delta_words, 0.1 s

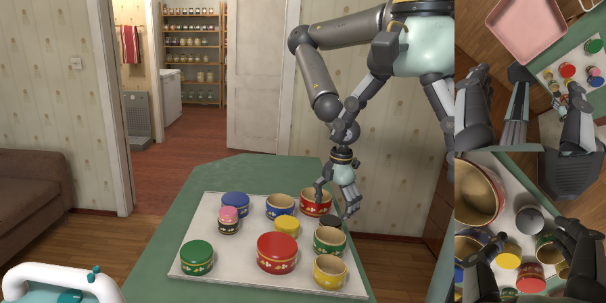R 320 468 774, -1 100 0, 64 1 -77, 81, tips 0 -50 145, 23 48 146, 0 49 147, -23 49 146. L 206 123 345, 0 100 0, -63 0 78, 126, tips 0 76 145, 23 -74 147, 0 -74 147, -23 -74 147. Base. Camera 564, 0 36 93, 100 0 0

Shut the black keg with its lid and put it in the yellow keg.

R down 3 tipaway 0 open 1t500500500i500500500m500500500r500500500 L right 0 tipaway 0 B500500500
